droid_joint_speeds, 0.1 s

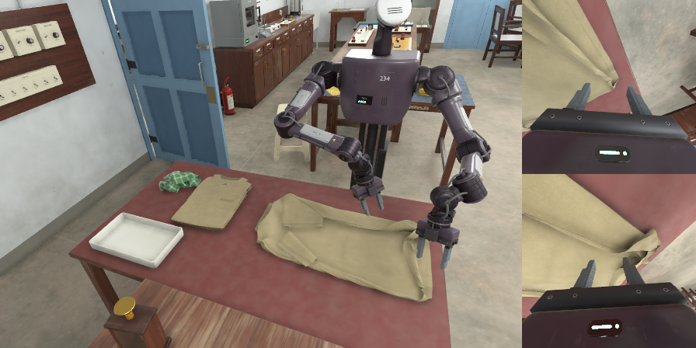R joints 62 20 -87 97 -59 -26 116, 414 87 106, 12 39 -91, -62 75 24, 50. L joints 33 33 -22 76 -70 -55 52, 607 291 106, 35 3 -94, 48 85 21, 67. Torso joints 821. Base. Camera 1441 124 932, -74 -38 -55, -41 91 -7

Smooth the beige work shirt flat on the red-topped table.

[0.17, 0.43, -0.06, 0.06, -0.09, 0.41, -0.94, 0.54, 0.02, 0.03, -0.08, 0.08, -0.24, 0.10, -0.22, 0.39, 0.000, 0.000, 0.000, 0.00]
